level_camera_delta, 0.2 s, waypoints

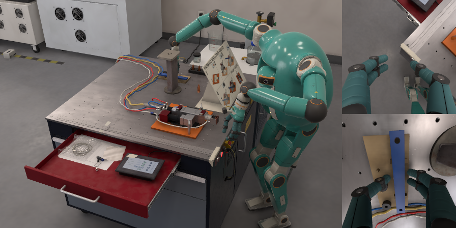R -10 1169 2313, -1 100 -1, -41 -2 -91, 35, tips 0 -27 146, 12 26 146, -12 25 147. L 228 1058 1483, -36 93 -11, -27 1 96, 47, tips 0 33 146, 12 -32 146, -12 -31 146. Base. Camera 2002, -2 54 84, 100 3 0

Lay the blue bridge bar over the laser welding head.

R500501500500500500491t500508500i500492500m500493500 Lt500500500i500500500m500500500 B500500500
